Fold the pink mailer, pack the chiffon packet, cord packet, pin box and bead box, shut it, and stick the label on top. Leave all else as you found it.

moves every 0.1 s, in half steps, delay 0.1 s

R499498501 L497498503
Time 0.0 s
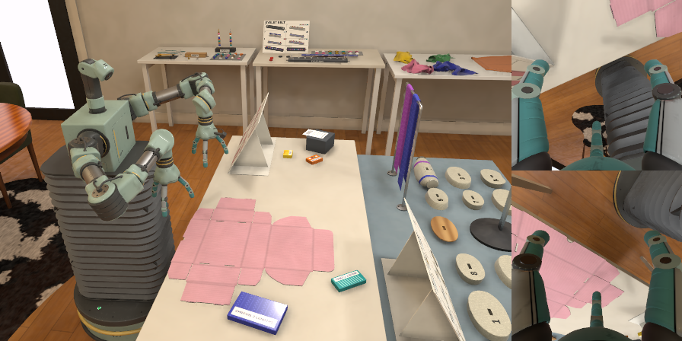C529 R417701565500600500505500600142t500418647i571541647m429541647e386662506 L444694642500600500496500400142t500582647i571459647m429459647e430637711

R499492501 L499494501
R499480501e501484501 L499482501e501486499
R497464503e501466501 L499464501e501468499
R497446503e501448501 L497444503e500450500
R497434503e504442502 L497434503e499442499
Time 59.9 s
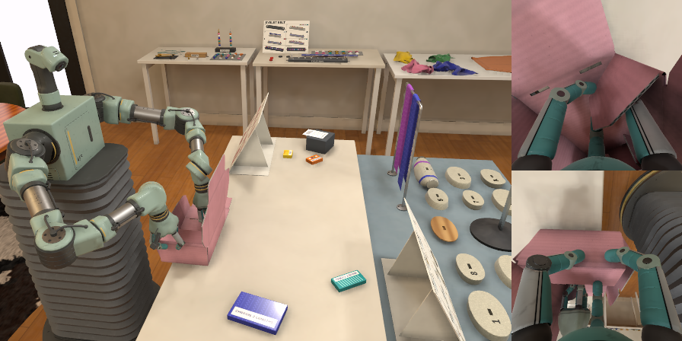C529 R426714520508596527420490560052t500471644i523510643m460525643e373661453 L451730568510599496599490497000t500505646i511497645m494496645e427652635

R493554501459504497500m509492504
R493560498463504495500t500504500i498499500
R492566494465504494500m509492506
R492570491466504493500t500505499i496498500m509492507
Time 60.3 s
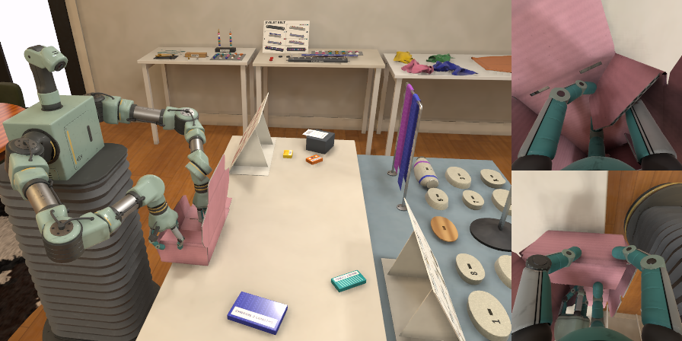C529 R426713521514598514421503561061t500465647i530517647m461525639e377659456 L451730568510599496599490497000t500505646i511498645m494496645e427652635

R506504497500500500500 L506504497501500501500
Rm510493509
hold
Rt500502500
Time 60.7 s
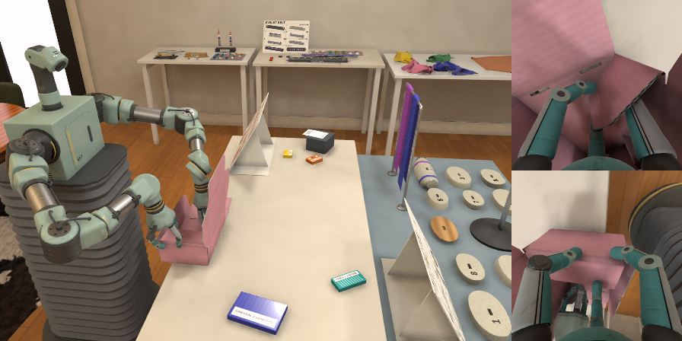C529 R426712520517597516421504561056t500468647i528515647m463524644e375659454 L452729568510599496599490497000t500505646i511497645m494496646e427652634

L497504503i486506493
R499512501491502502500t500491500i506505499m504494501
R497506497500500503500t500480499i515510499m496497501
R496498493508500503500t500473499i521514499m490500502 L500504500
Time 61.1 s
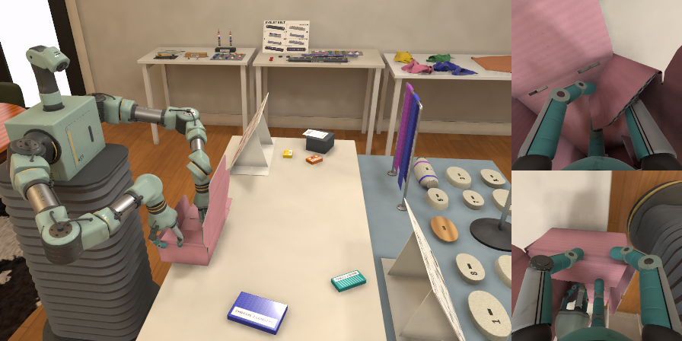C529 R426712521517597516420504561057t500468647i529515647m464526645e376659454 L452729567510599496599490497000t500504646i511496646m494495646e427652634

R496498490515500505500t500486500i513508500m489500502
R499498490520500504500t500497500i505503500m489500501 L500504500497502500500
R499502493522500504500i499499500m493500500 L500504500
R499502493524500503500
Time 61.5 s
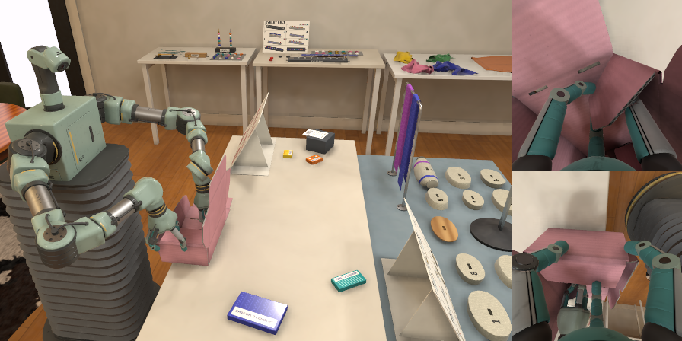C529 R426712519514596524420496560090t500446646i546527646m454525647e372660452 L452729567510599496599490497000t500504646i511496646m494495646e427651634

R499502493524500503500
R500502492524498503500m500501500 L499504499
R502502493524498503500t500501500i498499500m500502500
R500502497525498504500t500505500i494496500m507499500
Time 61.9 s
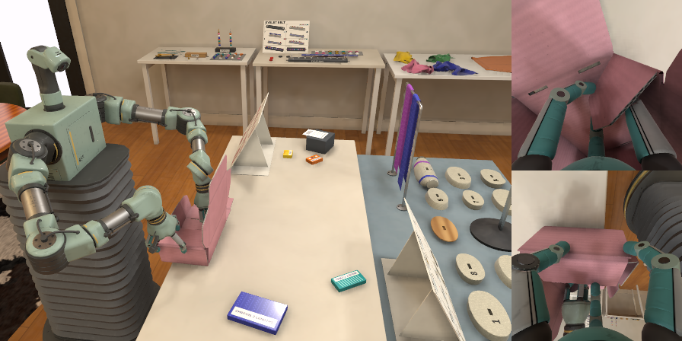C529 R426712518512592538420486559090t500448646i545526646m451525647e367662449 L453729567510599496599490496000t500505646i511497646m494496646e427652635

R501502499525500504500t500509500i490494499m512496499
R500502500525498504500t500509500i490494499m513494499
R500504500521498502500t500504500i496498500
R499504501515498502500t500499500i502501501m502499500
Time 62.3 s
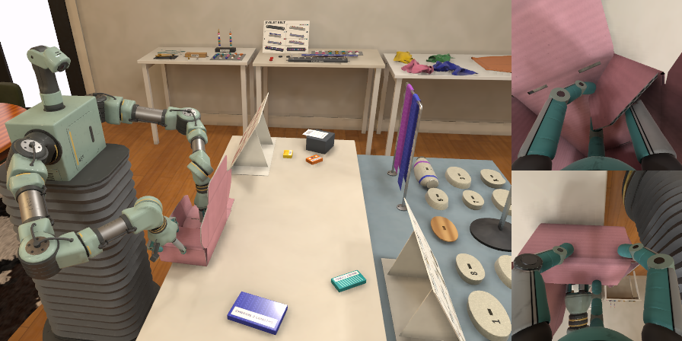C529 R427713518509585551420476555073t500455646i536521646m460523646e363665448 L453729567510599496599490496000t500505646i511497646m494496646e427652634

R500504503t500497500i505503501m498501500
R500504506t500496500i505503500m496502500
R500504506i504503500m496502500
R500504506t500497500i503502500m496502500
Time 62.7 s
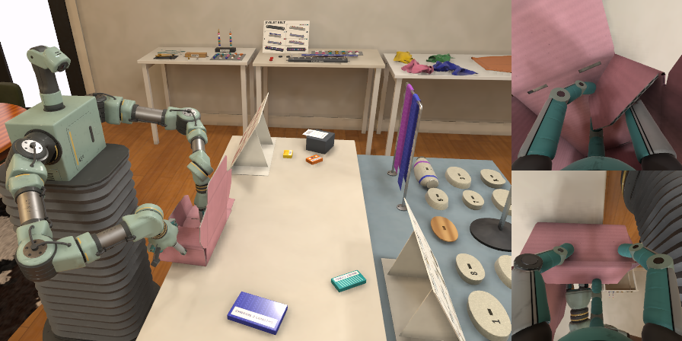C529 R427713518508582557420471553075t500453646i539522646m461522646e361666448 L453729567510599496599489496000t500505646i511497646m494496646e427652634

Ri503502500
R500502503
Rt500499500
Rm499501500
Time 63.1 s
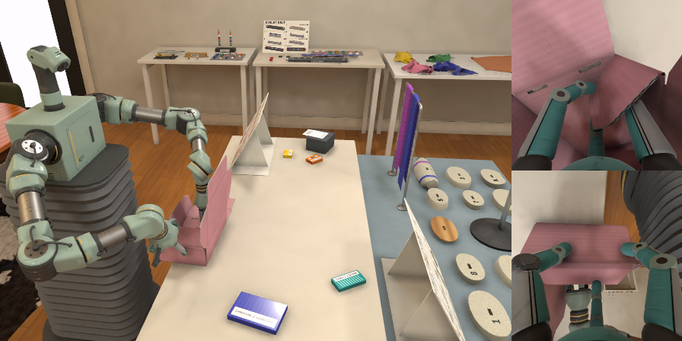C529 R427714518508582557420471553082t500451646i542525646m458524646e361667448 L453729567510599496599489496000t500505646i511497646m494496646e427652634

hold
Rt500498500i502501500m497502501
hold
R498496504
R496496504
hold
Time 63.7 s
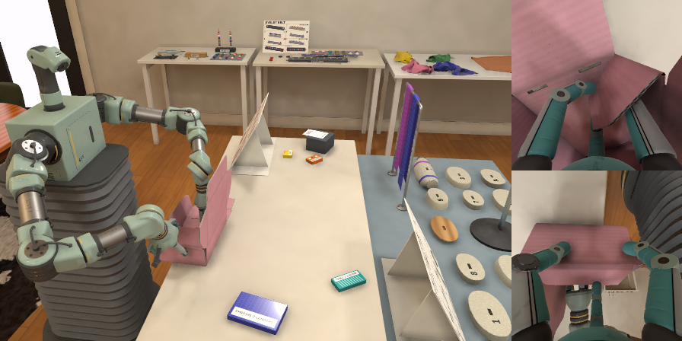C529 R427714518508582557420471553087t500448646i544526646m455526647e362667448 L453729567510599496599489496000t500505646i511497646m494496646e427652634

hold
hold
Rt500501501 L497512503
R498498504500502500500t500505501i496498500m503498500 L497518503
R497498503500506500500t500505500m504498500 L497524503
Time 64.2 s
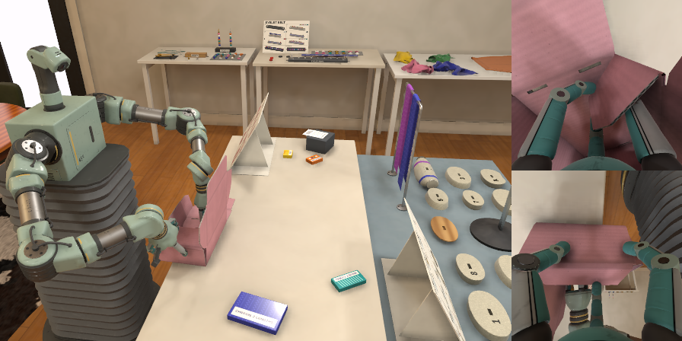C529 R426714518508582557420471553088t500448647i544526646m455526647e361667448 L453729567510599496599489496000t500505646i511497645m494496646e427652634

R496498504500510500500t500505500i496497500 L497532503
R496500504493508501500t500505500i497498500m504498500 L497538503
R497502506484504501500t500505500i496497500m504498500 L497542503501502501500
R500506506479500500500t500505500i496498500m504498500 L497544503
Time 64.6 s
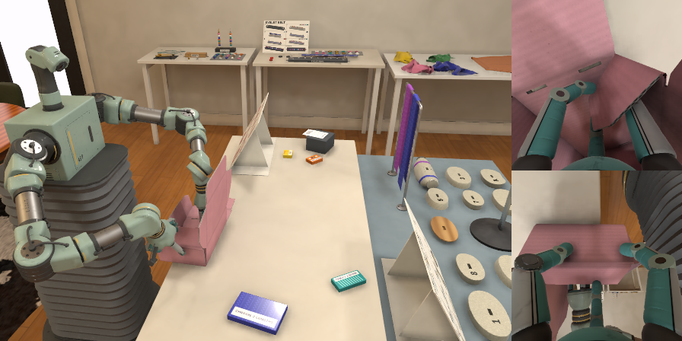C529 R425714518511583555423472557079t500453647i540523646m457524647e360667448 L453730567511599495599489497000t500505646i511497645m494496645e427652634

R501508507476500500500t500505500i496498500m508496500
R500510506476500500500t500505500i496498500m509496500
R498510504473502497500t500505499i494497499m507497499
R497510503473502495500t500514496i483490495m520489496
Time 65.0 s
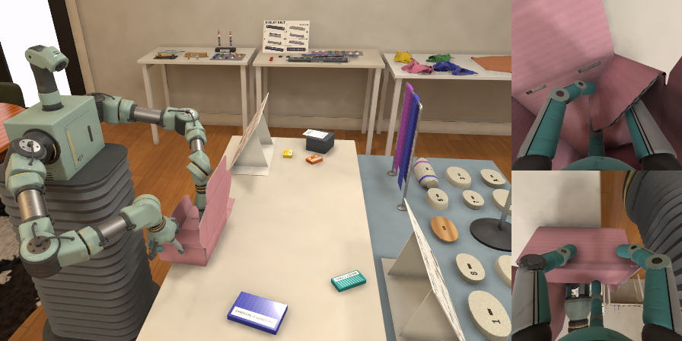C529 R425715519512589544423480560072t500459647i535520646m457524647e364665449 L453730567511599496599489496000t500504646i511497645m494495645e427652633

R497512503472502493500t500522493i473485490m532483491
R497510503473502492500t500520494i476487490m529484491
R497510503475502490500t500507499i489496497m514493496
R497510503475502488500t500495503i501504502m500501501
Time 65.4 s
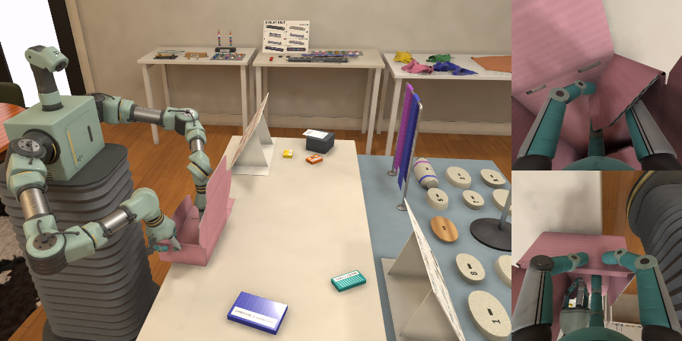C529 R425716519516594530423493563027t500479641i517506640m478512642e367664450 L453730567511599496599489496000t500504646i511497644m494495645e427652633

R498512504476502489500t500489504i508508505m493505503
R498512504482502492500t500488503i511509505m491506503
hold
Rt500496502i509506503m499502502
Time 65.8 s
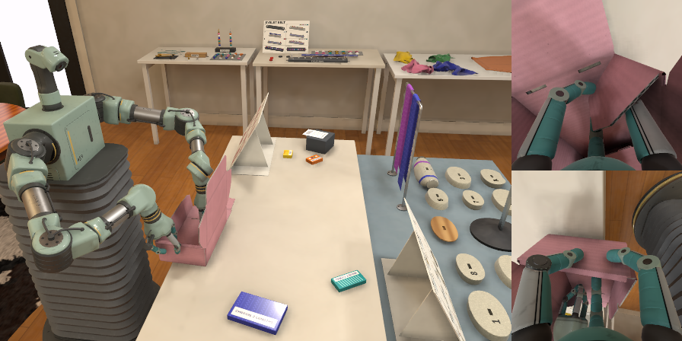C529 R424718519523596518424506564047t500468645i525513645m470517645e370663452 L453730567511599496599489496000t500504646i511497644m494495645e427652633

Ri505504502
Rt500500501m502500502
hold
Rm502500501 L501500501500500500500
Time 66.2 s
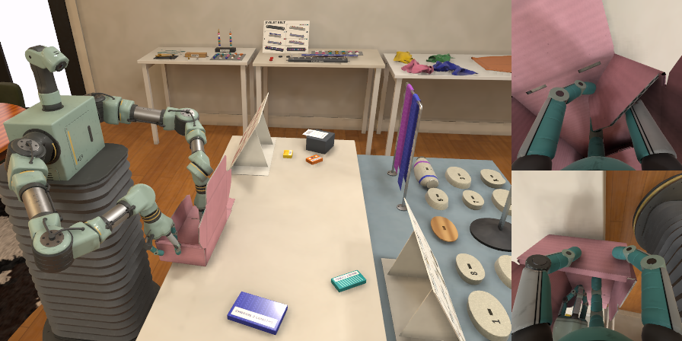C529 R424718519523596518424506565054t500465647i530517647m469518647e370663452 L453730567511599496599489496000t500504646i511497644m494495645e427652633

Rm503500500
hold
Rm502499500
R494496503m502499500 L494502503
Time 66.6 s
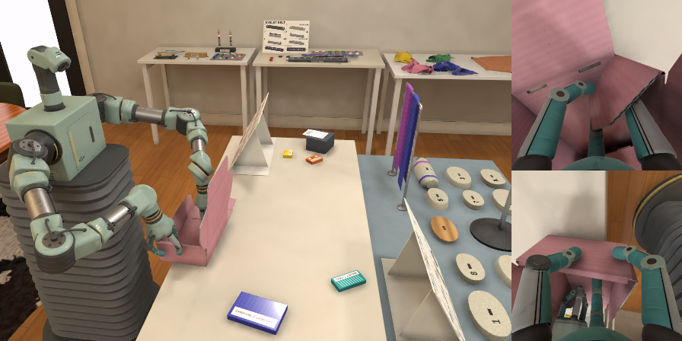C529 R425718519522596518424506565054t500466647i530517647m470518647e370663452 L454729566511599497599489496000t500504646i511497645m494495646e427651633

hold
R499500501501500499500 L494514503
R500504500507498499500 L491532505497500503500
R500506497509498498500m502500499 L490542507
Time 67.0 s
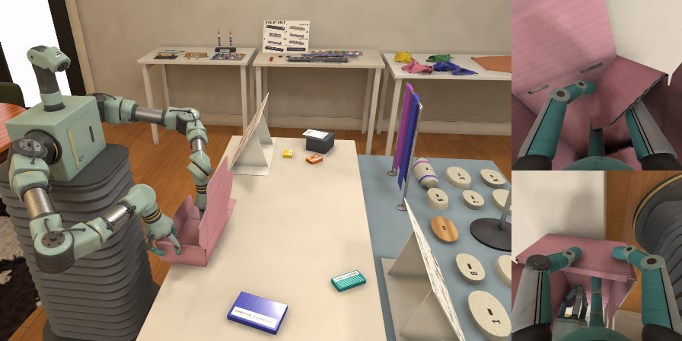C529 R425718519523596518424506565053t500466647i530517647m470517647e370663452 L453730566511599496599488496000t500505646i511497645m495495646e427652633

L490542507
hold
hold
Rm504501499
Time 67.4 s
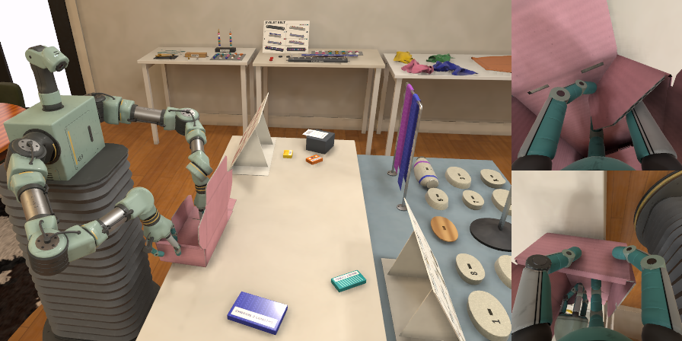C529 R424719519524595522423505564054t500466647i530517647m469517647e368664451 L453730566512599495599488497000t500505646i511498645m495496645e427652634

hold
R501502501497500500500t500506500i495497500m502501500
R500510503489502494500m501500500
R498516504481502488500t500506500i495497500
R497520506475504485500t500506500i495497500m500501500
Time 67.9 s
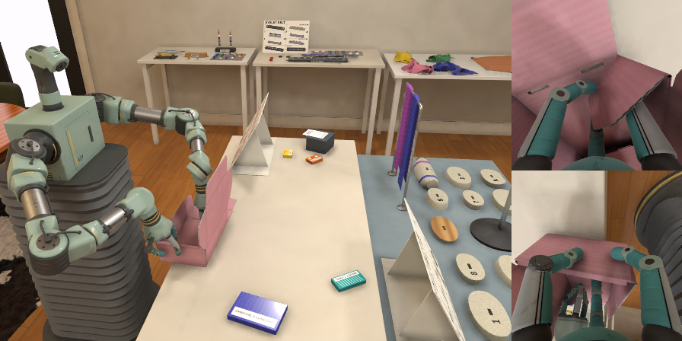C529 R425719519524595520424506564049t500469647i527516647m469517646e368665451 L453730566512599495599488497000t500505646i511498645m495496645e427652634

R498518504475504485500t500506500i495497500
R498518504478506488500t500506500i495497500
R500518506479506489500t500506498i494497498m507497499
R500518506482506492500t500505497i494497497m509496498e536482519
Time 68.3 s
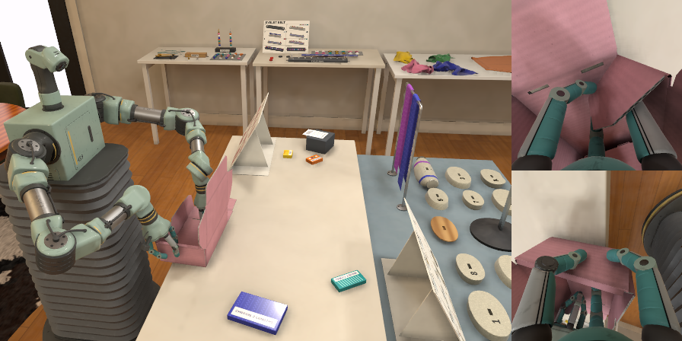C529 R424722518533594507427521565042t500475647i522512647m467518646e371666453 L453730566512599495599488497000t500505646i511498645m495496645e427652634

R500516503485504495500e542460516
R501514501487504498500t500505498i496498498m507497499e541454512
R500512500t500505498i496498498m507498499e529466511
R500512497t500506498i495498498m508497499
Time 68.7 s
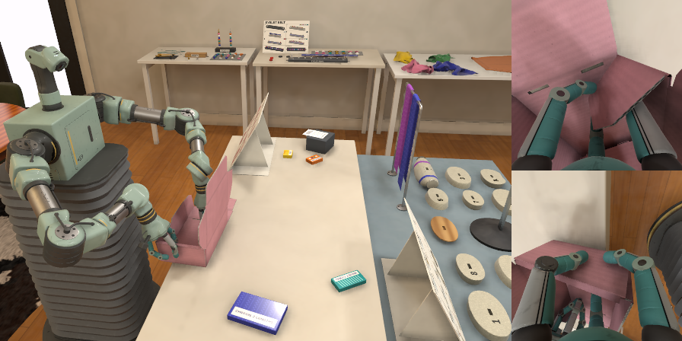C529 R424724519537593498430530565034t500477646i518509644m471515645e377661456 L453730566512599495599488497000t500505646i511498645m495496645e427652634

Rt500506498i495498498m509497499
R499510496501498501500t500506498i494498498m510496499
R499508496t500506497i494498497m511496498
R500506497501498501500t500507497i493498497m511495497
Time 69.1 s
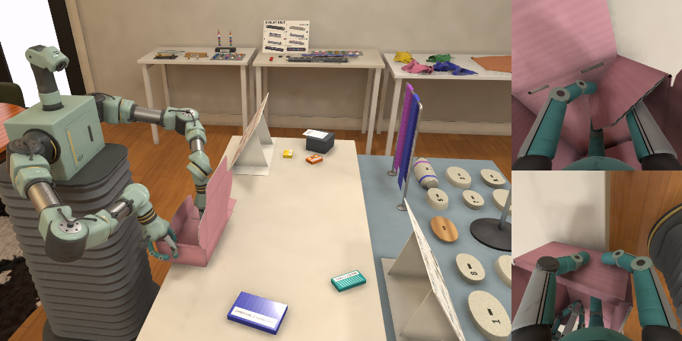C529 R424724518538593497430531564030t500480645i516507643m472514644e378659456 L453730566512599495599488497000t500505646i511498645m494496645e427652634

R500506497t500507497i493497497m513495497
Rt500507497i492497497m514495497
Rt500508497i492497496m515494496
Rt500508496i492497496m516494495
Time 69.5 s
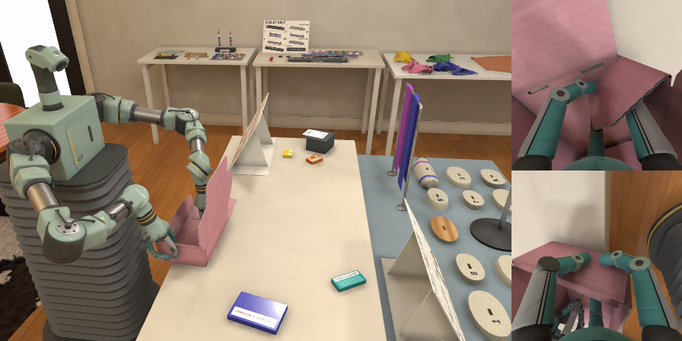C529 R424725518538593498429530564027t500482644i513506642m472513644e377659455 L453730566512599495599488497000t500505646i511498645m495496645e427652634

R501504499t500508496i491497495m517493495
R500500497t500509496i490496495m518493494
R500496497501500501500t500509496m518492494
R500496494511496498500t500510495i490496494m519491493
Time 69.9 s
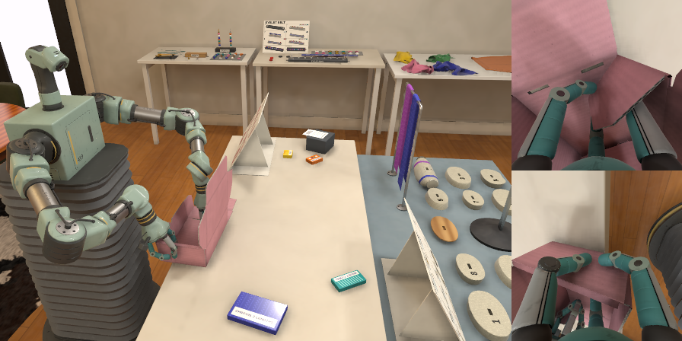C529 R424725518538593498429530564024t500483643i512504641m473513644e377659455 L453730566512599495599488497000t500505646i511498645m495496645e427652634

R499498493521490497500i490497494m520490492
R498498491530488494500t500510495i489497494m521489491
R496498493533486494500m523489490
R496496493534486493500t500509495i490497494m524488489
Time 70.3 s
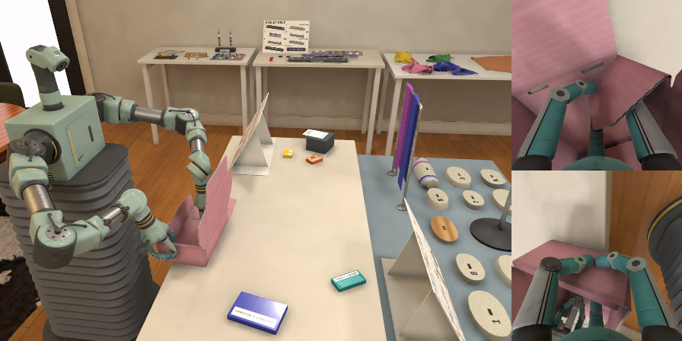C529 R424725518538592509427524564020t500487642i509502639m472514645e370660451 L453730566512599495599488497000t500505646i511498645m495496645e427652634

R497496494534486493500i490498494m526488488
R497496494536486492500
R497494494530488491500
R499494499510494496500t500511495i488496493m529486485
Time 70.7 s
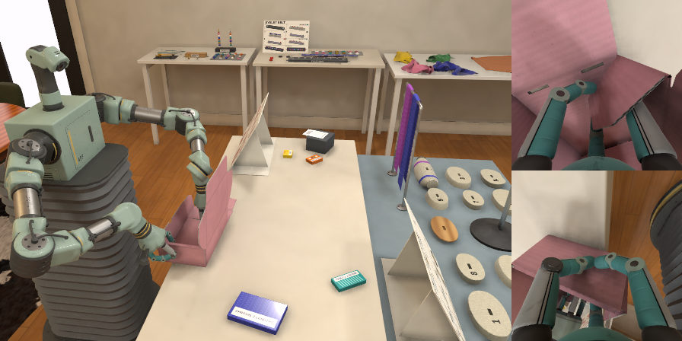C529 R424725517540587529423515562017t500489641i507500638m472514646e359661445 L453730566512599495599488497000t500505646i511498645m495496645e427652634

R500492503490502501500i488496494
R500492506474510504500
R501494507470512506500
R502496509467512506500m529486485e568494533
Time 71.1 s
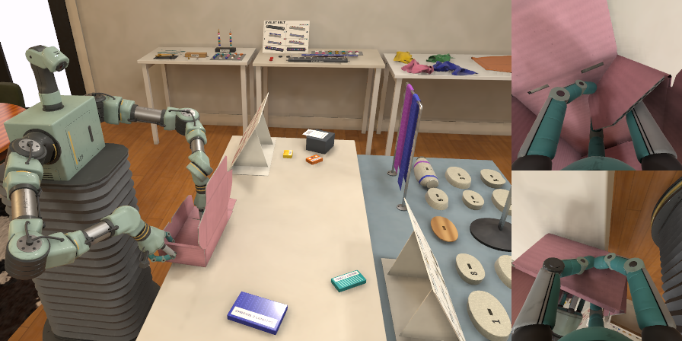C529 R424725517540587529423515562015t500490641i506500639m472514646e359661445 L453730566512599495599488497000t500505646i511498645m495496645e427652634

R502498509467512506500e572492537
R502500509466512507500e577490543
R504500507470512506500m526487487e570492544
R504502507477508505500
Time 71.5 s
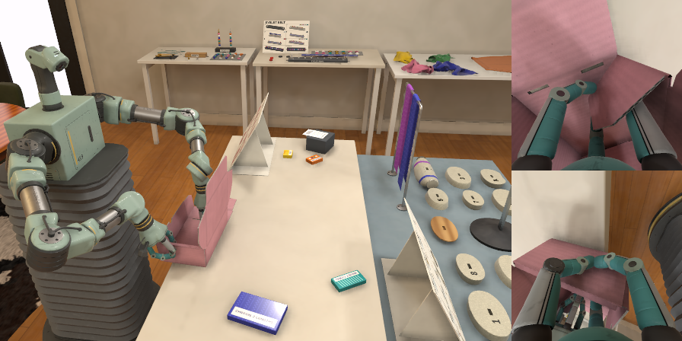C529 R424724517539592508427525564014t500490642i506499639m475512644e370660451 L453730566512599495599488497000t500505646i511498645m495496645e427652634

R504502504489504502500
hold
hold
R504500502
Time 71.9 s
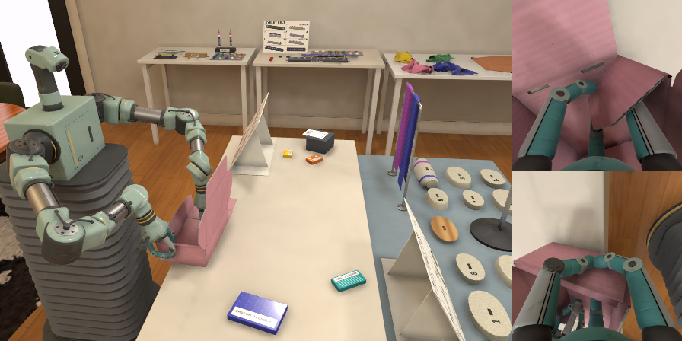C529 R424724518537593498429529564013t500489642i506499639m476512643e376659455 L453730566512599495599488497000t500505646i511498645m495496645e427652634

R503498500500498500500
R503498497509496498500
R502498496520490495500
R500498494530488494500
R500498494533486494500
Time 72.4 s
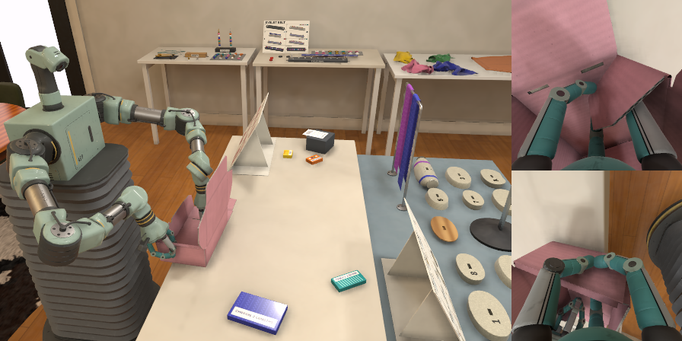C529 R424724518538592503428527564013t500489642i506499640m476512644e373660453 L453730566512599495599488497000t500505646i511498645m495496645e427652634

R500498494534486493500
R500498494533484492500
R500498494534484490500
R500496494531486493500
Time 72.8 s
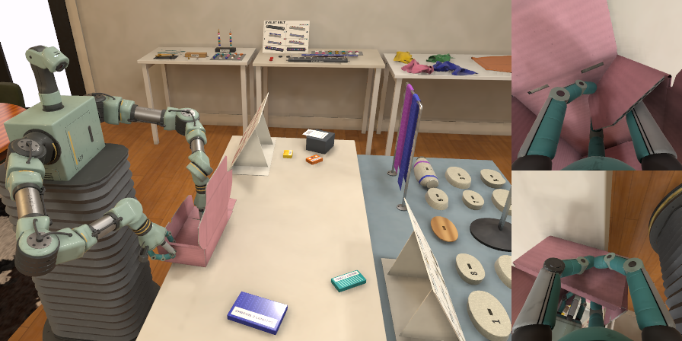C529 R424724517540589524424517563014t500490642i506499639m474513646e361661446 L453730566512599495599488497000t500505646i511498645m495496645e427652634

R500496500513494496500m527487485
R500494503493504501500
R501494507476510503500
R502496509470512506500e558494525
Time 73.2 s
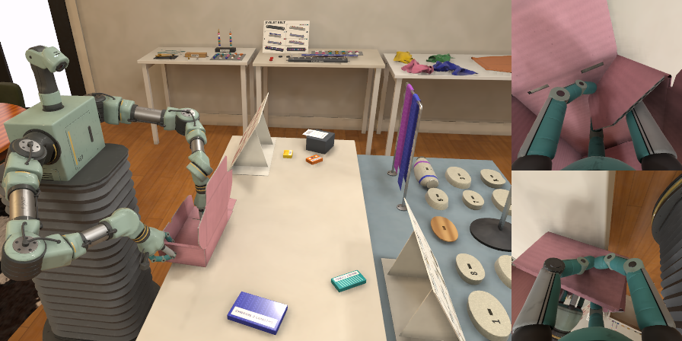C529 R424725517541585533422513561014t500490641i505500639m474513647e356661444 L453730566512599495599488497000t500505646i511498645m495496645e427652634

R502496509467512506500
R502498509467512506500
R504500510467514506500m525488487
R505500509470512506500i488497492
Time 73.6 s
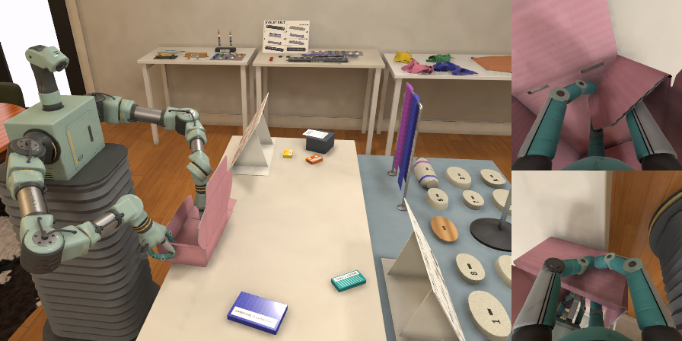C529 R424724517539591514426523564012t500490642i506499639m476512645e367660449 L453730566512599495599488497000t500505646i511498645m495496645e427652634

R504502507477510505500
R504502504m523489489
hold
hold
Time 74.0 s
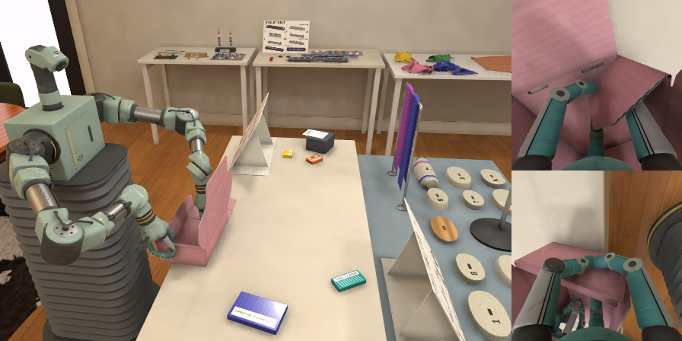C529 R424724518538593498430530565011t500490642i506499639m478511643e376659455 L453730566512599495599488497000t500505646i511498645m495496645e427652634

hold
R504500502
R503496500501498501500
R501496499510494499500
R502498496521490497500
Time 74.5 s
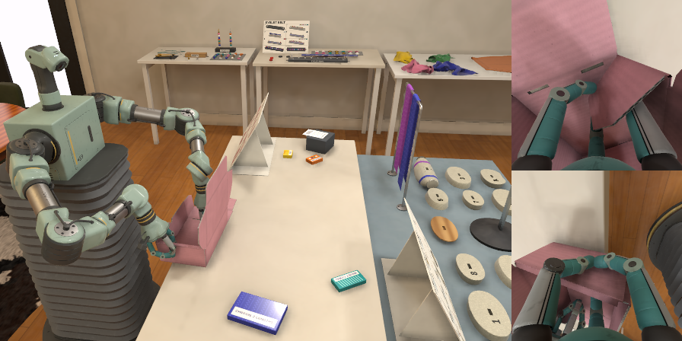C529 R424724518537593499430529565011t500490642i506499639m478511643e376659455 L453730566512599495599488497000t500505646i511498645m495496645e427652634

R502498496529486493500
R500498494533486492500
R500498494533486492500
R500498494534486493500
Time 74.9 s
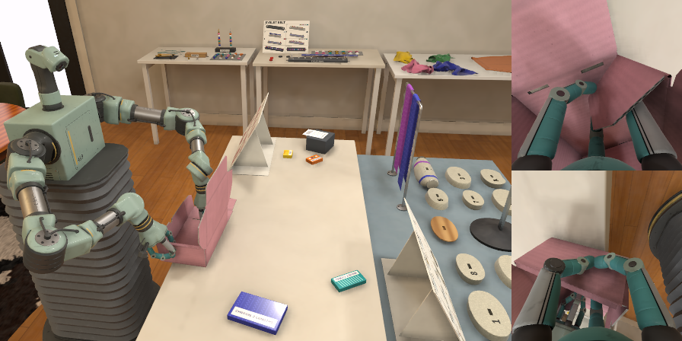C529 R424724517540590516426521564012t500490642i506500639m477512645e367661449 L453730566512599495599488497000t500505646i511498645m495496645e427652634

R499496496534486493500m524487487
R499496496530486494500t500512494i486495492m526486485
R499496499511494498500
R500494503491502502500t500512494i486495492
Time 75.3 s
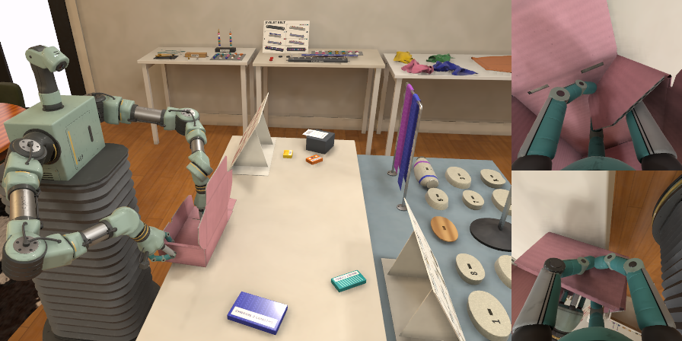C529 R424724517541584535422512561012t500491642i505500639m476513647e356661444 L453730566512599495599488497000t500505646i511498645m495496645e427652634

R500494508476510506500m527485484
R501496510470512506500e561492525
R501498510467512506500t500512493e567496531
R504500510467512506500e572490534
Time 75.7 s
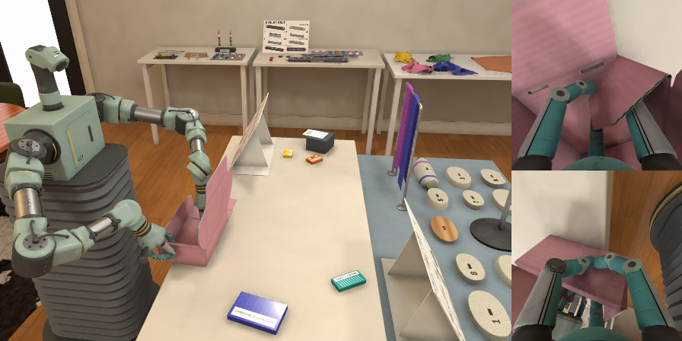C529 R424724517540589521425519563011t500491642i506500640m477512646e361661446 L453730566512599495599488497000t500505646i511498645m495496645e427652634

R504500510469514507500e573494542
R504502510469512507500e572492543
R504502507477508505500m524487487
hold
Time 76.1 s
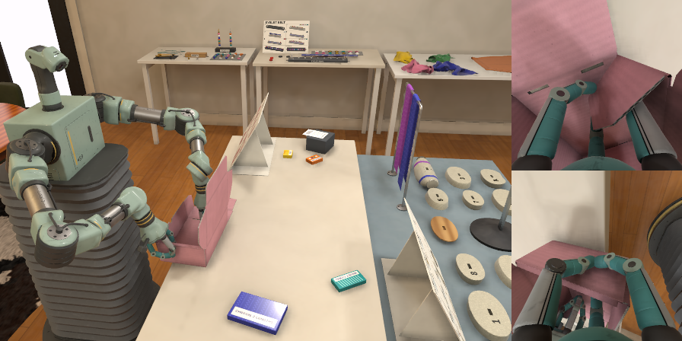C529 R424724517538593501429528565010t500491643i506500640m480511644e373660452 L453730566512599495599488497000t500505646i511498645m495496645e427652634

Rm522488488
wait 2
R503500503
R504498502
R503498500510496499500
R501498499521490497500
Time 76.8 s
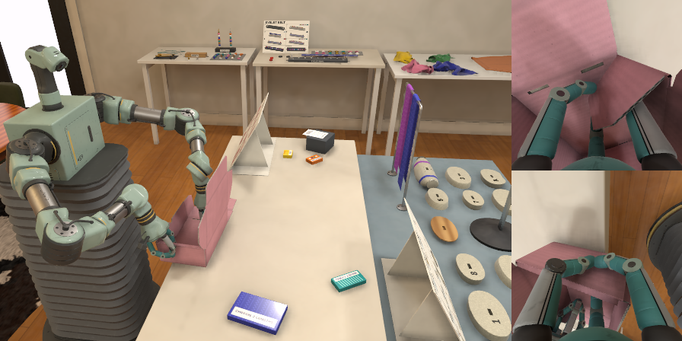C529 R424724517537593498429530564010t500490643i506500640m480511644e376659455 L453730566512599495599488497000t500505646i511498645m495496645e427652634

R502498496530486494500
R500498494533486492500
R500498494533486492500
R499498496534486493500m524487486
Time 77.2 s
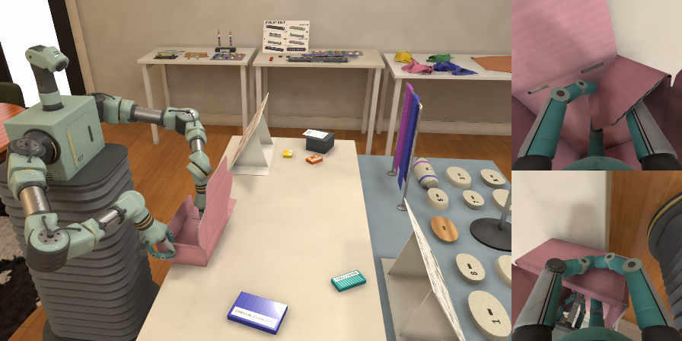C529 R424724517539591514426522564010t500491643i506500640m479512645e367661449 L453730566512599495599488497000t500505646i511498645m495496645e427652634

R499498496534484493500
R499498496530486494500
R500496500513494496500
R500496506491504502500
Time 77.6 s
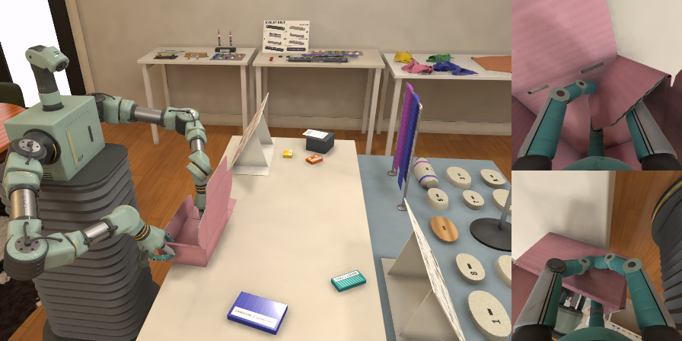C529 R424724517541585534422513561011t500491642i505500640m477512646e356661444 L453730566512599495599488497000t500505646i511498645m495496645e427652634

R500496508476510506500
R501496510469512507500
R502498511467512506500t500514492i484494490m527485484
R504498510467514506500e573490536
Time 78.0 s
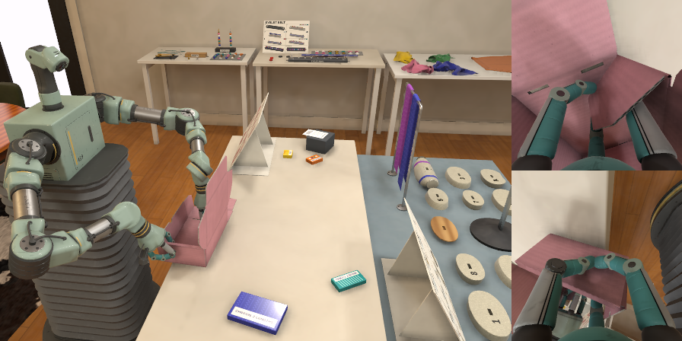C529 R424724517540588524424517563010t500491642i506500640m479512646e360662446 L453730566512599495599488497000t500505646i511498645m495496645e427652634

R504500510467514506500m525486485e576490542
R504502510469512507500
R504502507477508505500
Rm523487487
